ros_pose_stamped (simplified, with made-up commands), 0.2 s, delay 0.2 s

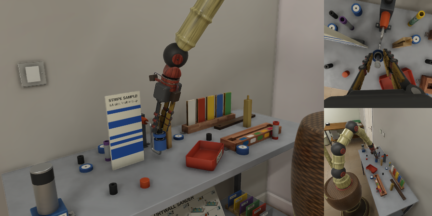R 588 299 130, 33 2 -95, 9 -100 1, 35. Camera -116 905 442, 72 -64 -25, -67 -74 -4
pose: {position: {x: 0.5876, y: 0.2986, z: 0.1301}, orientation: {x: -0.985, y: -0.047, z: -0.165, w: 0.004}}
gripper: {position: 0.0354}

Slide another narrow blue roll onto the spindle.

pose: {position: {x: 0.5846, y: 0.2981, z: 0.1310}, orientation: {x: -0.985, y: -0.047, z: -0.166, w: 0.004}}
gripper: {position: 0.0378}
